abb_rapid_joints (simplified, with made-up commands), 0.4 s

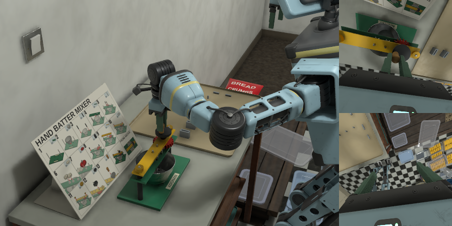R joints 11 126 26 117 126 -83 37, 383 -347 346, 0 0 -100, 0 -100 0, 110. L joints 99 67 -67 94 -94 101 35, 492 441 200, 0 0 -100, 15 -99 0, 20. Torso joints 441. Base. Camera -191 1535 1067, 43 -73 -53, -86 -52 1
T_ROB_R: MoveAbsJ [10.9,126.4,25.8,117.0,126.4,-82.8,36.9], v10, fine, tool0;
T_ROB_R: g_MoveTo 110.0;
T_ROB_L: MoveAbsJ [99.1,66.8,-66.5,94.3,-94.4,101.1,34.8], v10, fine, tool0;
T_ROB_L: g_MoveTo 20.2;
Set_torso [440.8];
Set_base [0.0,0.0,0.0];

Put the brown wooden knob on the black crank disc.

T_ROB_L: MoveAbsJ [98.6,66.9,-66.7,94.4,-94.6,100.5,34.8], v10, fine, tool0;
T_ROB_L: g_MoveTo 10.4;
